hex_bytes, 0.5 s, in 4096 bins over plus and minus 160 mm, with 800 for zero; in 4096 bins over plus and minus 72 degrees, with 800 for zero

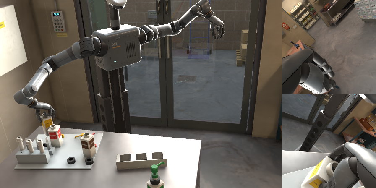R -648 870 1551, -1 100 1, 80 0 60, 50, tips 17 14 124, 27 80 125, 6 80 125, -13 40 60. L 463 526 1892, 0 100 0, -87 0 49, 5, tips 17 -36 124, 24 -57 125, 6 -57 125, -13 -40 67. Base. Camera 1906, -3 43 90, 100 7 0

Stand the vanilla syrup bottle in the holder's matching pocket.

5919143138017FC8A8A117FF80C7FB8008008008008008007FE8127DF800800800800800800F2F800800800800800800800800800800800800800800800
